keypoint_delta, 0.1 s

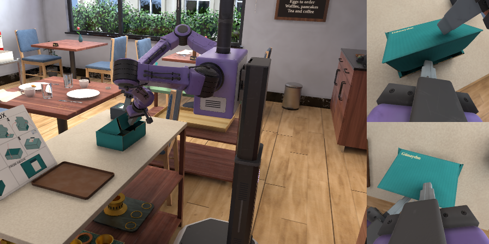R -283 552 1593, -27 96 -11, -4 10 99, 0. L -243 591 1509, -37 79 49, 79 -1 62, 0. Base. Camera 722, 1 36 93, 100 -3 0

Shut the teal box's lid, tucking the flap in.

R510517496500500499500500499 L502516499500500500500500500 B500500500
